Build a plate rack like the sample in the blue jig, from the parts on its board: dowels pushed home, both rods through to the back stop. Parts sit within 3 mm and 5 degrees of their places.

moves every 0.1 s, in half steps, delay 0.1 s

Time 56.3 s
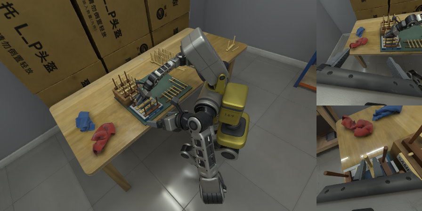C547 R432701443434565462449499586020e520668515 L480641360430550551571536561110e527674293

hold
R500500500500500500480
hold
hold
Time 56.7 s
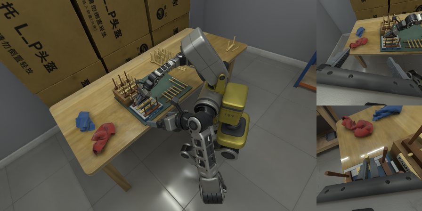C547 R432701443434565461449499586008e520668515 L480641360430550551571536561110e527674293

hold
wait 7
R500502500500502502513
hold
R500500498500500500500
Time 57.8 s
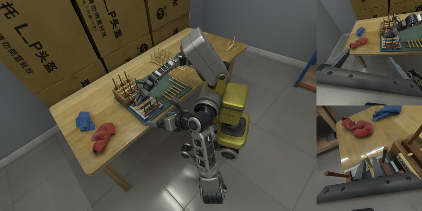C547 R432701443433564462450499586020e520668515 L480641360430550551571536561110e527674293

hold
R500500500
hold
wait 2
R518472510500502498500
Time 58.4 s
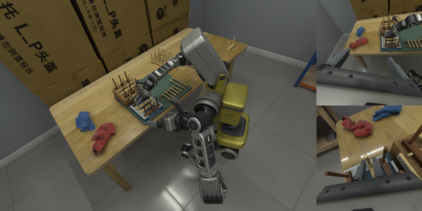C547 R432701443434564462449499586020e520668515 L480641360430550551571536561110e527674293

R536448522503504495500
R546456535507512487500
R547480539511520480500
R546494541511522476500
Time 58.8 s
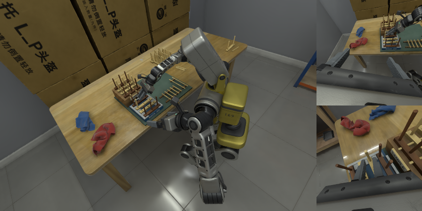C547 R440693448436570468455499589020e523663518 L480641360430550552571536561110e527674293

R546500541510522473500
R544502540510524473500e509464504
R543502538510524473500
R541504536508524473500
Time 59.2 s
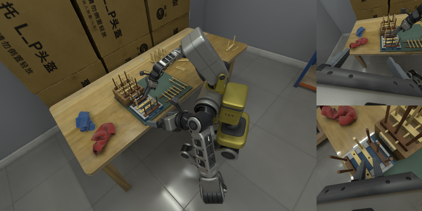C547 R450693457446583484472500596020e526655520 L480641360430550551571536561110e527674293

R538508533506524473500
R535508528504524472500
R534510524504524472500
R530512521502524472500
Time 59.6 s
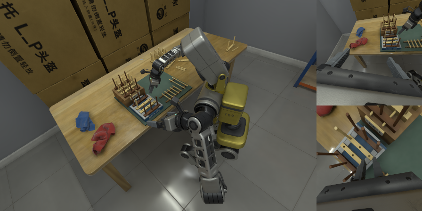C547 R458694464463593496489500599020e526651520 L480641360430549551570536561110e528674293

R526512520500524471500
R527514518500522471500
R525514516500522473500
R523516515498524473500
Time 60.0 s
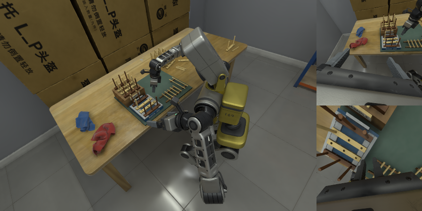C547 R464697468483598501507500600020e525650518 L480641360430550551570536561110e528674293

R521518515496524472500
R522518513496524472500
R520518511494524472500
R518518510491524474500
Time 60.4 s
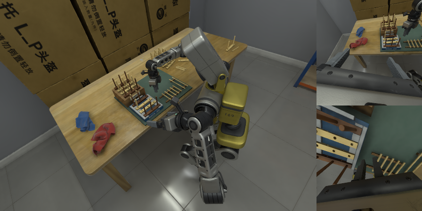C547 R469701471503600499525500597020e523652517 L480641360430550551571536561110e528674293

R518518510491522476500
R519518508491522476500
R519518508489524475500
R517518508489524475500
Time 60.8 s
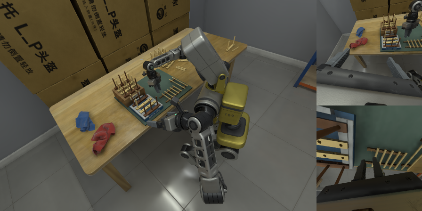C547 R473705473521597490542500591020e522656517 L480641360430550552571536561110e528674293

R517520508487524475500
R517520506487524477500
R517518508484524478500
R517518508484524478500
